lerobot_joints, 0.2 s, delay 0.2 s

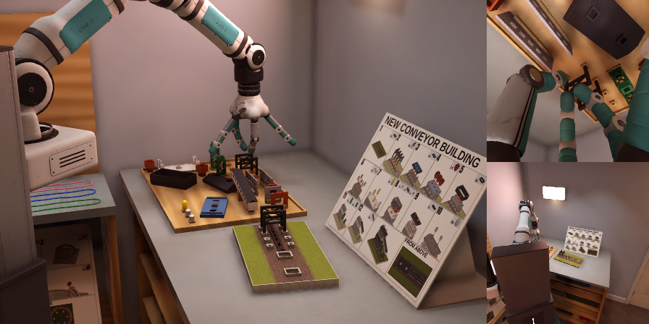R joints 16 50 78 3 51 -65, 685 -168 112, 3 3 -100, 67 74 4, 14, tips 0 -15 146, 112 -37 129, 9 12 146, -9 12 146, -111 -36 130. Torso joints 763. Base. Camera -912 -1141 661, 81 50 -30, 52 -85 -2
{"j1.pos": 15.9, "j2.pos": 49.6, "j3.pos": 77.8, "j4.pos": 2.6, "j5.pos": 51.1, "j6.pos": -65.4, "grip.pos": 9, "thumb_x.pos": 0.0, "thumb_y.pos": -14.7, "thumb_z.pos": 146.2, "index_x.pos": 112.5, "index_y.pos": -36.8, "index_z.pos": 129.4, "middle_x.pos": 9.0, "middle_y.pos": 12.2, "middle_z.pos": 146.2, "ring_x.pos": -9.3, "ring_y.pos": 11.9, "ring_z.pos": 146.4, "little_x.pos": -111.5, "little_y.pos": -36.5, "little_z.pos": 130.4, "t1.pos": 762.6, "forward.pos": 0.0, "left.pos": 0.0, "turn_left.pos": 0.0}

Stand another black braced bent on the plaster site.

{"j1.pos": 13.3, "j2.pos": 56.1, "j3.pos": 69.5, "j4.pos": 4.2, "j5.pos": 52.7, "j6.pos": -64.8, "grip.pos": 9, "thumb_x.pos": 0.0, "thumb_y.pos": -14.7, "thumb_z.pos": 146.2, "index_x.pos": 112.4, "index_y.pos": -36.9, "index_z.pos": 129.5, "middle_x.pos": 9.1, "middle_y.pos": 12.3, "middle_z.pos": 146.2, "ring_x.pos": -9.7, "ring_y.pos": 12.5, "ring_z.pos": 147.0, "little_x.pos": -113.5, "little_y.pos": -37.2, "little_z.pos": 128.4, "t1.pos": 762.7, "forward.pos": 0.1, "left.pos": 0.0, "turn_left.pos": 0.0}
